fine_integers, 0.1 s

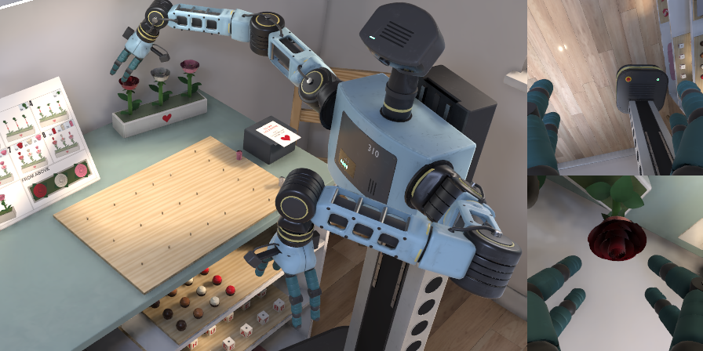R 372 -802 1009, 37 -34 -87, 67 74 0, 61, tips 19 -39 131, 19 38 131, -19 39 132, -19 -39 131. L 447 233 1110, 0 0 -100, 0 -100 0, 112, tips 19 66 131, 19 -66 131, -19 -66 131, -19 66 131. Base. Camera 960 917 2012, -43 -67 -61, -87 49 8
37190,-80206,100933,9504,24640,-2559,6114,1882,-3884,13107,1857,3850,13128,-1857,3912,13150,-1857,-3920,13089,44732,23279,111023,-31409,-3,42,11170,1857,6611,13104,1857,-6607,13105,-1857,-6607,13105,-1857,6614,13101,0,0,0

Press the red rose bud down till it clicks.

37301,-80007,99397,9495,24635,-2562,6170,1881,-3907,13108,1857,3889,13128,-1857,3951,13151,-1857,-3856,13153,44736,23264,111013,-31420,-2,27,11170,1857,6611,13104,1857,-6607,13105,-1857,-6607,13105,-1857,6614,13101,-16,-8,-1
